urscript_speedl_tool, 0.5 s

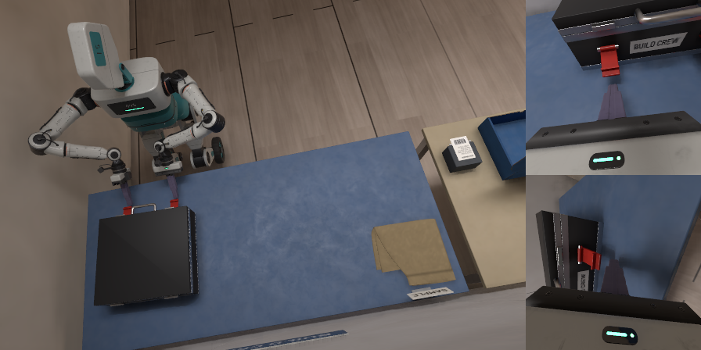R -857 1525 482, 10 64 -76, -8 77 64, 0. L -619 1526 513, 10 64 -76, -99 0 -13, 0. Base. Camera 1556, -11 92 36, 99 12 0

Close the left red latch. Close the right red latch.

speedl(in_tool([0.000, -0.018, 0.022, 0.00, 0.00, 0.00]), a=5) # right
rq_move(255) # right
speedl(in_tool([0.019, 0.000, 0.022, 0.00, 0.00, 0.00]), a=5) # left
rq_move(255) # left
set_base([0.000, 0.000, 0.000])
